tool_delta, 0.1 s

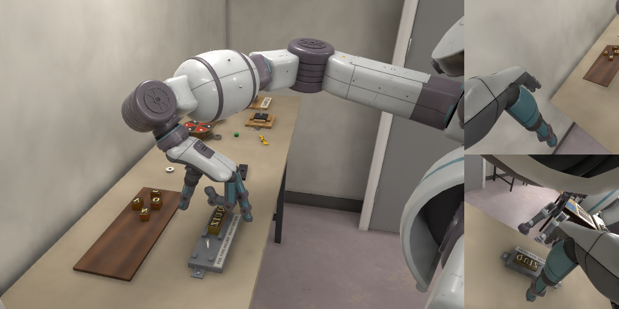R -39 443 602, 0 100 0, 95 0 -30, 85, tips 22 -14 152, 21 130 152, 9 54 93. L -309 254 238, 0 100 0, 77 0 -63, 119, tips 21 14 152, 30 -130 154, 6 -130 154. Camera 519, 0 46 89, 100 1 0

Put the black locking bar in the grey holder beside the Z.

R508500488500500499489t500508501i500489502m500500499 L500500500
